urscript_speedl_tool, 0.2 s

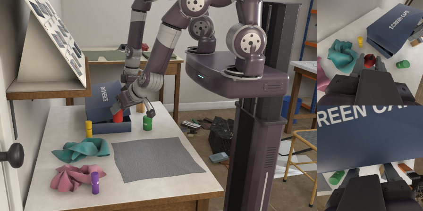R -128 479 1391, -10 100 -2, -23 0 97, 70. L -137 415 1078, -55 66 52, 68 0 73, 34. Base. Camera 574, 1 35 94, 100 -3 0

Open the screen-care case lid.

speedl(in_tool([0.014, 0.002, -0.045, 0.00, 0.00, 0.00]), a=5) # right
rq_move(80) # right
speedl(in_tool([0.000, 0.000, 0.000, 0.00, 0.00, 0.00]), a=5) # left
rq_move(170) # left
set_base([0.000, 0.000, 0.00])
